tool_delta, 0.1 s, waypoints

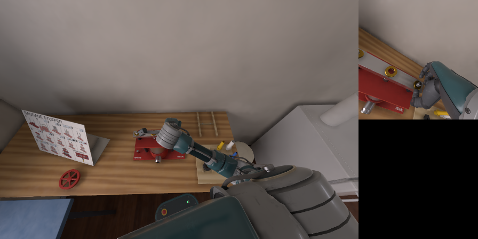R -50 587 317, -3 100 5, 6 -4 100, 20, tips 17 22 107, 17 71 107, 6 44 69, -10 41 60, -21 39 55. Base. Camera 839, 0 83 56, 100 0 0

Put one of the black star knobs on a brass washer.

R494500476501501501499t500500500i500501500m500500504r500498504l501499502 B500500500
